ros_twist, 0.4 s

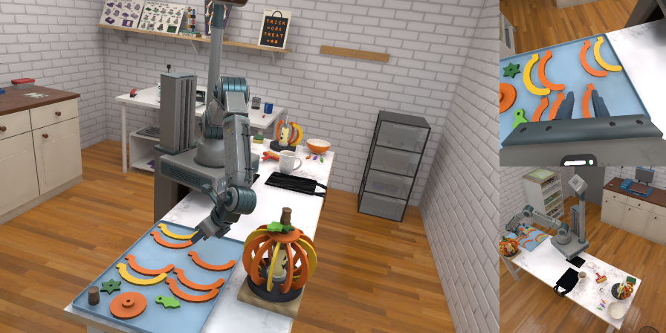R 331 -425 113, -61 6 -79, 0 100 7, 33. Base. Camera 893 -1174 738, -45 81 -38, 85 52 11

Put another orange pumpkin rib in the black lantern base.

twist: {linear: {x: 0.068, y: -0.175, z: -0.113}, angular: {x: -0.15, y: 0.09, z: -0.09}}
gripper: {position: 0.033}
cmd_vel: {linear: {x: 0.000, y: 0.000}, angular: {z: 0.000}}
